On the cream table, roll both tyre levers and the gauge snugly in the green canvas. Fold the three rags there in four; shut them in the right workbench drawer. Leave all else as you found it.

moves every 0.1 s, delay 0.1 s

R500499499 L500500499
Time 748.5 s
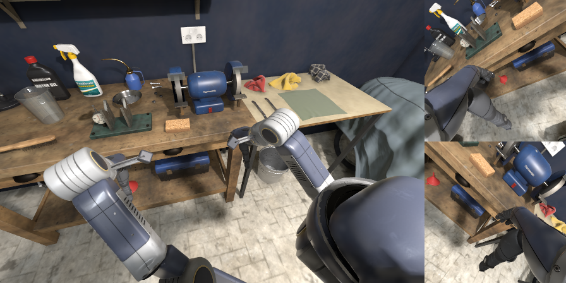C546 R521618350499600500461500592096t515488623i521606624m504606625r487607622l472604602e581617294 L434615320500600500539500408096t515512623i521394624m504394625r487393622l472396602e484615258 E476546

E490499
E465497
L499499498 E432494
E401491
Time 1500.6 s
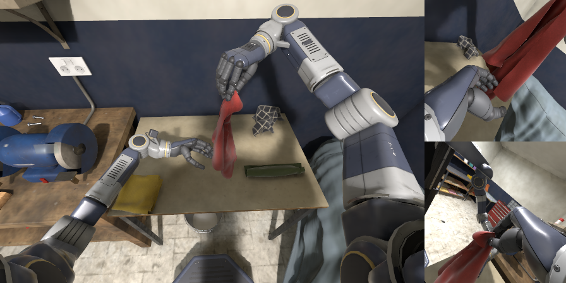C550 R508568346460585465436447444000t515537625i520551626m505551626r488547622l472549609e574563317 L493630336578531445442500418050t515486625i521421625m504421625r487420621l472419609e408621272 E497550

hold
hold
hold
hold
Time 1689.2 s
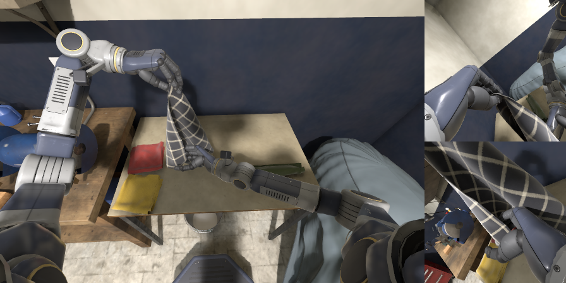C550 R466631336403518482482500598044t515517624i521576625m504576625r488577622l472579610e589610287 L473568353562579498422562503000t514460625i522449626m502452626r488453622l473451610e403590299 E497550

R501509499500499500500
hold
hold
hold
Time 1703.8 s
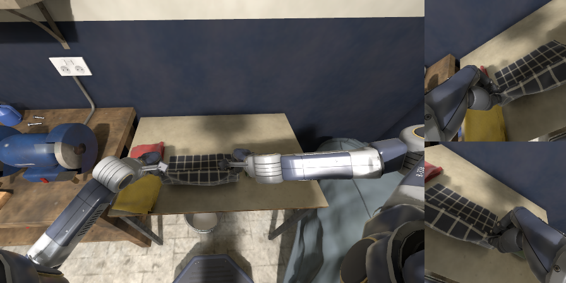C550 R517645335483598496497503600000t516539625i525548625m503548626r487547621l472549609e601569299 L450644333518598497504497400000t514460625i522449626m502453626r488453622l473451610e395620249 E497550

R499509518493500500500 L499509518493500500500
R499507519493500500500 L499509519493500500500
R499507517492500500500 L499508517493500500500
R499508517492500500500 L500507517493500500500
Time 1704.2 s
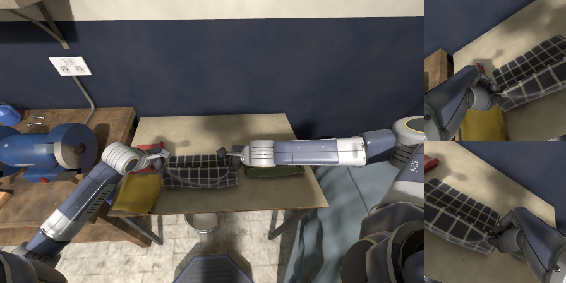C550 R517648341483598486497514599000t515539625i525548625m503548626r487547621l472549609e598566302 L450648339518598487503486401000t514460625i522449626m502453626r488453622l473451610e395617260 E497550

R500509517493500499500e489495510 L500509517493500500500
R500510517494500500500e487498510 L499511517493500500500
R499511517494500500500 L499511517494500499500
R499512516493500500500 L499511517494500499500
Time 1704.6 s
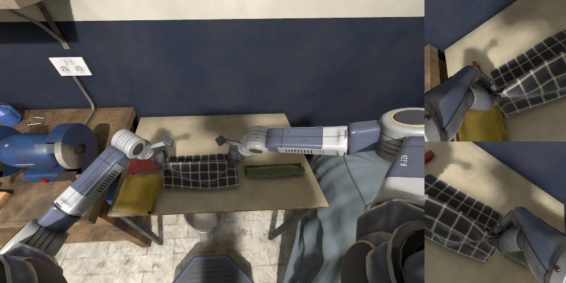C550 R517654350483595474497525597000t515539625i525548625m503548626r487547621l472549609e593566306 L450654348518595475503474403000t514460625i522449626m502453626r488453622l473451610e396614270 E497550

R499512516493500500500 L500512516494500500500
R500512517494500499500 L499512517494500500500
R500512517494500499500 L499512517494500500500
R499511517494500500500 L499511517494499500500
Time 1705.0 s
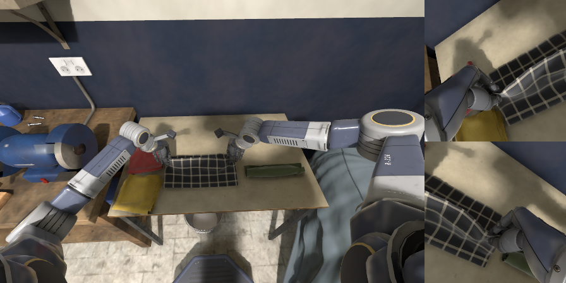C550 R517658357484593466497534594000t515539625i525548625m503548626r487547621l472549609e587570310 L449658355518593467503466406000t514460625i522449626m502453626r488453622l473451610e400610279 E497550

R499508515494500500500 L500509515494499500500e508489523
R500505514494500500500 L500506514495500500500
R500505514494500500500e482507508 L499504514495500500500
R499504513495500499500e482506507 L499503513495500500500
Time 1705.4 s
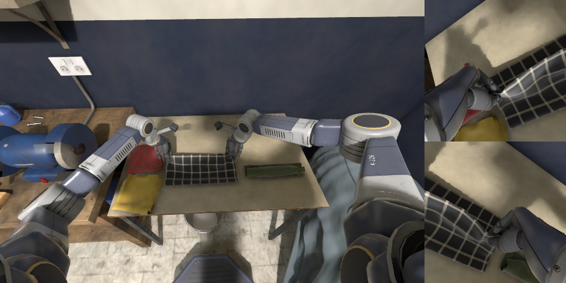C550 R516662364484588456497544590000t515539625i525548625m503548626r487547621l472549609e581574313 L449662362519589458503456410000t514460625i522449626m502453626r488453622l473451610e404605288 E497550

R500502507e489505504 L500502507497500500500
Re497502501
hold
R500499498
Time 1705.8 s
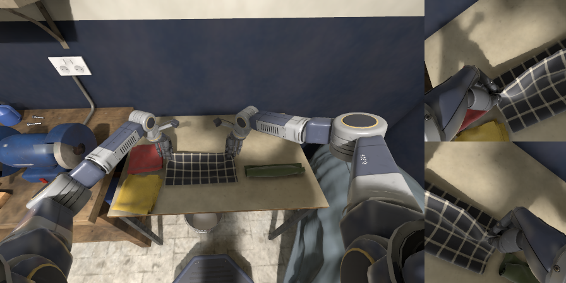C550 R516662365484588455497545589000t515539625i525548625m503548626r487547621l472549609e579575313 L449662363519588456503455411000t514460625i522449626m502453626r488453622l473451610e405604291 E497550

hold
hold
hold
hold
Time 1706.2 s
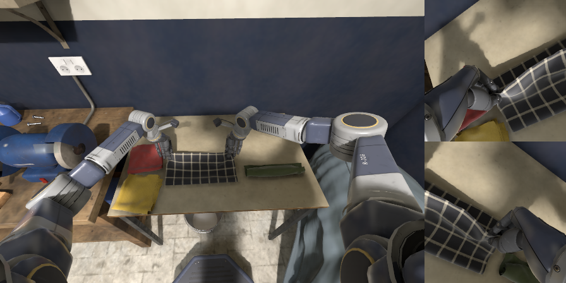C550 R516662365484588455497545589000t515539625i525548625m503548626r487547621l472549609e578575314 L449662363519588456503455411000t514460625i522449626m502453626r488453622l473451610e405604291 E497550

R500502505497501500500 L499503504497500500500
R500506510494501500500 L499507510494500500500
R500508512493500500500 L499509513493500499500
R500508511493500500500 L500508512494500499500
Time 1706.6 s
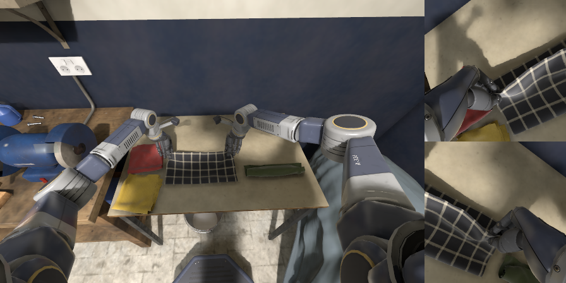C550 R516664369484584449497551586000t515539625i525548625m503548626r487547621l472549609e572579315 L449664367519584450503448415000t514460625i522449626m502453626r488453622l473451610e411601297 E497550

R500508508494500500500 L500508509495500500500
R499509505495500500500 L500508506495500500500
R499508505496500500500 L499509505496500500500
R500508505496500500500 L500508505497500500500
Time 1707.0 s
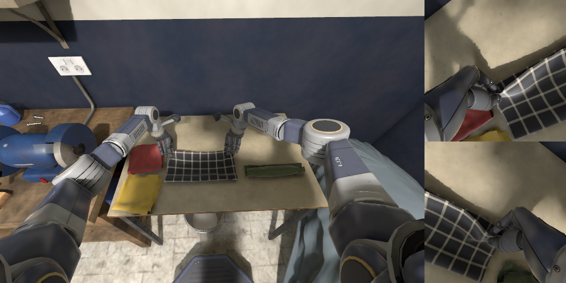C550 R516668372484580442497559581000t515539625i525548625m503548626r487547621l472549609e562583317 L449668370520580443502441419000t514460625i522449626m502452626r488453622l473451610e419597303 E497550

R500505502 L500505502498500500500
hold
R501499498
hold
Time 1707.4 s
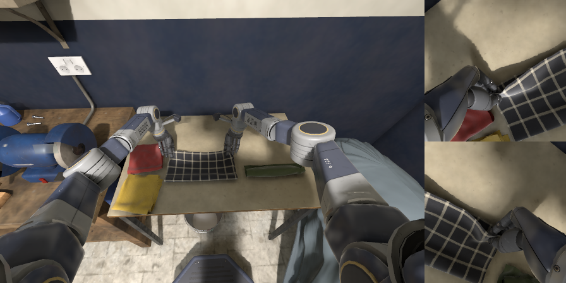C550 R516670373484578440497560580000t515539625i525548625m503548626r487547621l472549609e559585317 L449670371520579441502440420000t514460625i522449626m502452626r488453622l473451610e423596305 E497550

hold
hold
hold
Rt502522491i494489495m502493496 Lt503477490i498513494m502506496
R500498498t501513495i495495498m501500498r500505501l499505501 L501498498t502486494i498506497m502500498r500496500l499495500
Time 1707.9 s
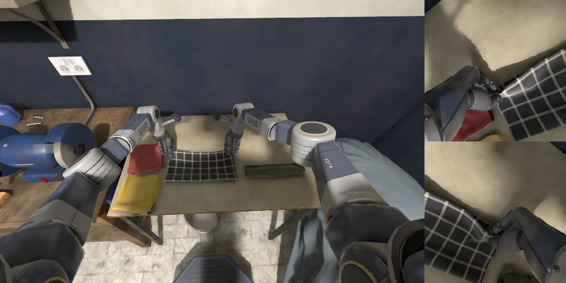C550 R516670373484579440497560580000t514540624i522548625m504548626r487547621l472549609e559585317 L449670371520579441502440420000t515459625i523449626m502452626r488453622l473451610e423596305 E497550

Rt501498498i498508500m501511499r500510500l499513501 Lt501502498i499493499m501490500r499488500l498489501
R500498498500500499500t502489500i500516501m500515500r499521502l500518501 Lt500513500i499486501m501487500r500482500l500485500
Rt502487500i500517500m500513499r500516501l500512500 L500498497t500516501i499484500m501487500l500487500
R500499499t501488501i499514500m500510500r500509499l501507499 L500498498t500513501i499490500m501489500r500491500l501493499
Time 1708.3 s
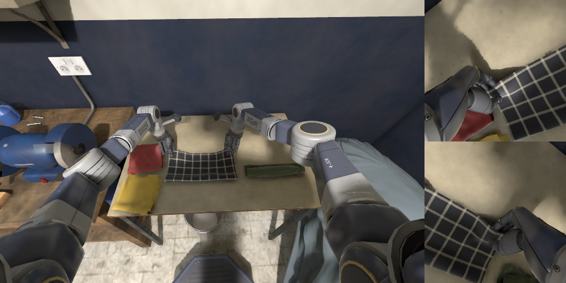C550 R516669373485579440498560580015t515532624i521562626m504562625r487565623l472565610e558584317 L449669371520579441502440420016t515468624i521436626m503440625r487437622l472437610e422596305 E497550

R500497502502500500500t500495501i500505500m500505500l501503499 L500497501502500501500t500505500i500497499l500495499
R500495504504500500500t500499500m500502500l501503500 L501494504504501501500i500501499m500497500
R501494505505500500500 L500493505504500500500t500499500
R500493505505500501500t500501500i500499500 L500493506505500500500l500499500
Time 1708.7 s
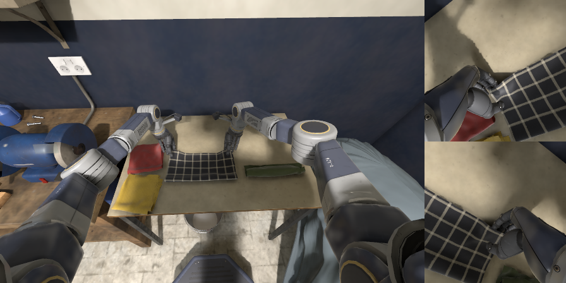C550 R516668375485581444498556582025t515527624i521567626m504567625r487566621l472569609e560583317 L449668373519581445503443418025t515473624i521434625m504434625r487433622l472432609e421596304 E497550

R500490506506500501500 L500491506507500500500
R500487508508500500500e508490501 L500489506508500500500
R500486507508500500500e508488501 L500486507508500500500
R500486507508500500500 L500486507508500501500
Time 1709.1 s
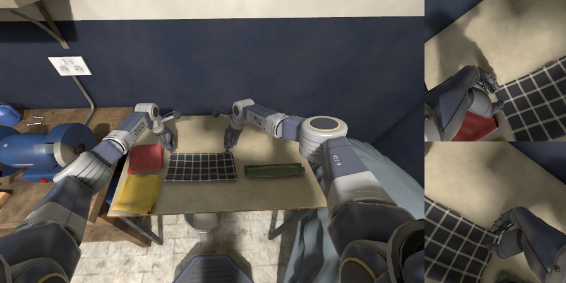C550 R516664379484587453498547588024t515527625i521566626m504567625r487566621l473569609e565579317 L449664377519587454502453412024t515473624i521434625m504434625r487433622l472431609e417597302 E497550

R500487507509500501500 L500487507508500501500
R500486506509500501500 L500486506509500500500
R500483502511500500500 L500483501511500501500e483502491
R500480496512500499500 L500480495512500502500
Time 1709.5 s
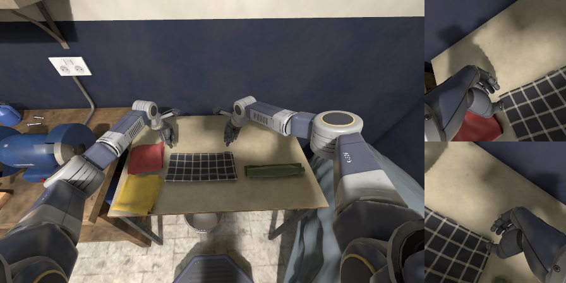C550 R516657382484593468497532595024t515527625i521566626m504567625r487566621l473569609e571574316 L449657380517594469503468405024t515473624i521434625m504434625r487433622l472431609e411598299 E497550

R501478493513500499500 L501478492512500502500
R500477492513499499500e515476497 L501477492513501501500
R500478493513499499500 L501478493513501502500
R500480494512500499500 L501481494511500502500
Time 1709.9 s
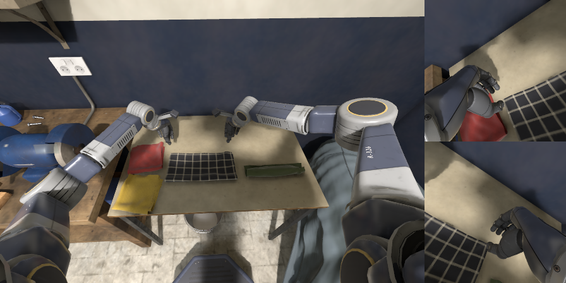C550 R516648381486598487497513599024t515527625i521566626m504567625r487566621l473569609e579564315 L449648379514598488503487401024t515473624i521434625m504434625r487433622l472431609e402601291 E497550

R500488495507500500500 L500488496507500501500
hold
hold
hold
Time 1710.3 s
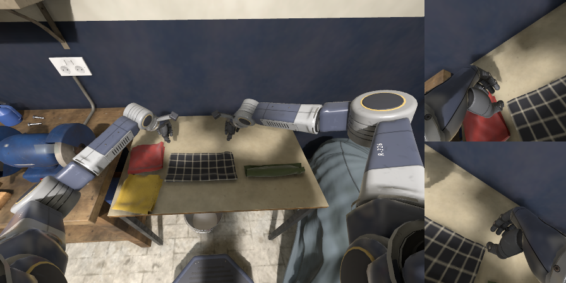C550 R516646380486599491497509600024t515527625i521566626m504567625r487566621l473569609e581561314 L449646378514599492503491400024t515473624i521434625m504434625r487433622l472431609e401602289 E497550

R506497495501500500500 L506500496501506500500t500505500i500496500m500496500r500495500l500495500
R511495491503500500500 L511502493502512500500t500513500i500487500m500487500r501489500l501489500
R513494489503500500500 L512503492502514501500t500514500i500486500m500486500r501488500l500486500
R513495489503499500500e512493493 L512502493502514501500r500490500e499498501
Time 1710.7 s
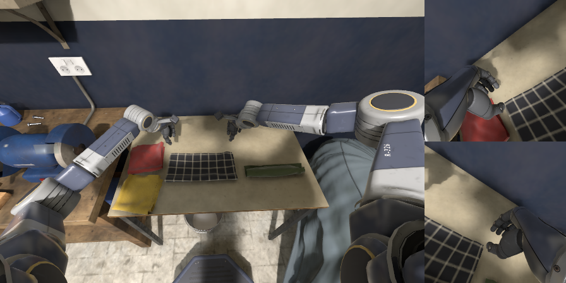C550 R520644377486599494497505600024t515527625i521566626m504567625r487566621l473569609e585560311 L453647376511599492486494401049t515484624i521421625m504421625r488422622l472419609e400603288 E497550

R513495490503499500500 L513502494502514500500t500505500l500495500
R512495491503500500500 L512503494502514501500
R512495490503500501500 L512503493501514501500
R512494489 L512503492501514500500
